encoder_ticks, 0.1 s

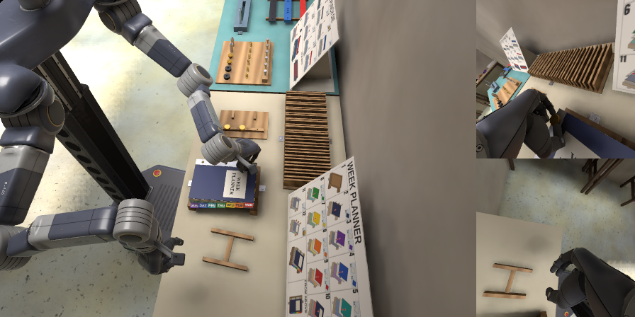R joints 73 74 -80 94 73 -102 128, 444 -365 186, 20 54 -82, -28 -77 -57, 29, tips 14 25 124, 23 68 126, 7 69 125, -10 40 66, -22 39 59. L joints -18 57 -52 49 8 -109 115, 542 -8 88, 0 0 -100, -40 -92 0, 8, tips 17 -30 106, 18 -63 108, 7 -43 73, -10 -40 65, -21 -39 58. Torso joints 627. Base. Camera 694 -528 956, -19 52 -84, 96 28 -5
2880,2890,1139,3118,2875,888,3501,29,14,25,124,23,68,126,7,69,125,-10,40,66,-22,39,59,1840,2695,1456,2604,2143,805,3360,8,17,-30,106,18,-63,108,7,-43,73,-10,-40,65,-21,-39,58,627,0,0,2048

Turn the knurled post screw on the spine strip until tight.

2880,2889,1138,3117,2875,888,3501,29,15,25,124,23,68,126,7,69,125,-10,40,66,-21,39,59,1953,2637,1367,2782,2120,893,3156,0,19,-43,100,21,-49,100,7,-43,70,-10,-40,62,-20,-39,56,628,0,0,2048
